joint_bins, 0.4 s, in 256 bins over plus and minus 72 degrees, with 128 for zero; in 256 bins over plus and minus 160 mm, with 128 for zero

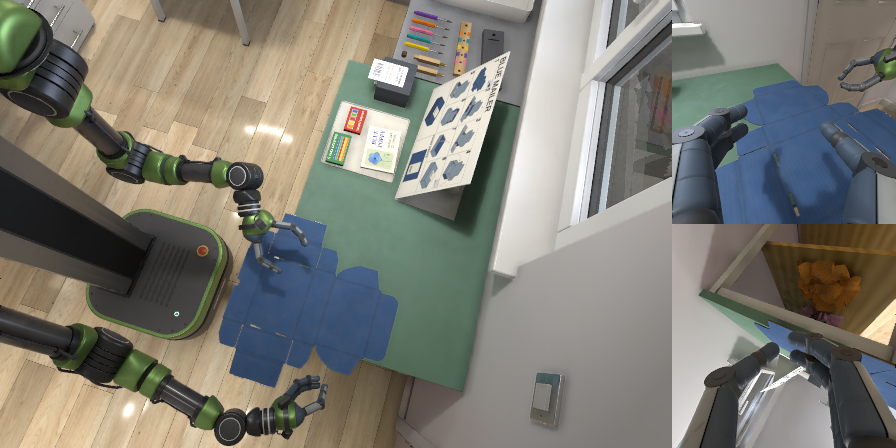R joints 12 23 64 89 -35 129, 760 -186 803, 50 67 -54, -82 17 -55, 10, tips 0 -14 145, 12 13 147, -12 13 147. L joints 5 -5 114 66 -78 31, 587 107 891, 88 -37 -32, -42 -90 -11, 80, tips 0 49 145, 12 -48 147, -12 -48 147. Torso joints 533. Base. Camera 738 -102 1995, -5 28 -96, 95 29 3

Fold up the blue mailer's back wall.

127 133 110 147 128 105 20 128 128 128 128 128 128 128 128 128 120 126 116 130 141 117 161 128 128 128 128 128 128 128 128 128 128 128 128 128
